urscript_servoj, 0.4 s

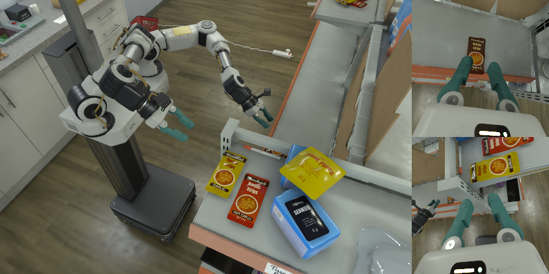R joints -61 58 -122 114 -84 -85 -66, 487 -245 439, 77 11 -63, 8 -99 -8, 24. L joints 54 91 81 106 40 -50 68, 618 138 145, 79 -9 -61, -10 -100 2, 24. Torso joints 802. Camera 743 -625 961, -30 56 -77, 90 43 -4
servoj([-1.0717, 1.0053, -2.1299, 1.9814, -1.4701, -1.4885, -1.1450]) # right
rq_move(171) # right
servoj([0.9449, 1.5798, 1.4219, 1.8485, 0.6919, -0.8800, 1.1885]) # left
rq_move(169) # left
set_torso([0.802])

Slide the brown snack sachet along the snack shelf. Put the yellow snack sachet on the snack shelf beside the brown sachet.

servoj([-0.8076, 1.0730, -1.9698, 1.5811, -1.5957, -1.4117, -0.7293]) # right
servoj([0.8130, 1.6479, 1.3320, 1.6252, 0.7131, -0.7914, 1.1240]) # left
